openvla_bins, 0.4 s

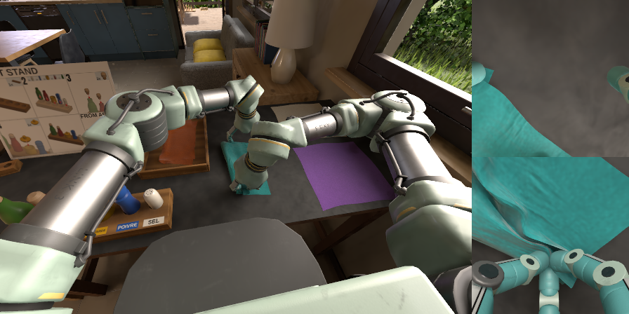R 18 87 538, -21 50 84, 12 87 -48, 2, tips 0 -10 147, 8 3 146, -8 3 146. L 45 -92 695, 6 35 93, 16 -93 34, 120, tips 0 63 147, 61 -34 146, -62 -36 145. Base. Head -10 48. Camera 485, 0 -67 -75

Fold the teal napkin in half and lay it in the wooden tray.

133 128 128 128 128 128 0 128 128 128 128 128 128 128 128 128 131 126 129 129 123 122 213 128 128 128 124 129 129 133 131 129 128 128 128 128 128
